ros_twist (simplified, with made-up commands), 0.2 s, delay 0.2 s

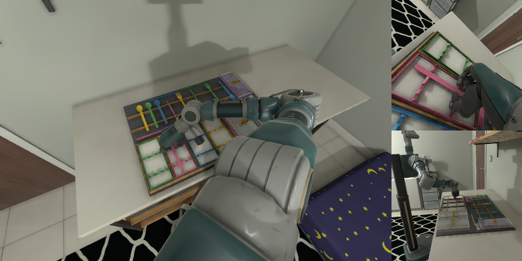R 362 -284 33, 3 -5 -100, 54 84 -3, 8, tips 18 30 107, 18 62 107, 7 44 69, -9 41 61, -22 40 55. Base. Head -56 55. Camera 92 -65 656, 32 -47 -82, -83 -56 0

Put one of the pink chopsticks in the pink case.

twist: {linear: {x: 0.137, y: -0.161, z: 0.025}, angular: {x: 0.11, y: 0.01, z: 0.04}}
gripper: {position: 0.008}
thumb: {thumb_x: 0.000, thumb_y: 0.000, thumb_z: 0.000}
index: {index_x: 0.000, index_y: 0.000, index_z: 0.000}
middle: {middle_x: 0.000, middle_y: -0.001, middle_z: 0.008}
ring: {ring_x: -0.001, ring_y: -0.001, ring_z: 0.005}
little: {little_x: 0.000, little_y: -0.001, little_z: 0.005}
cmd_vel: {linear: {x: 0.000, y: 0.000}, angular: {z: 0.00}}
head: {pan: 0.00, tilt: 0.00}
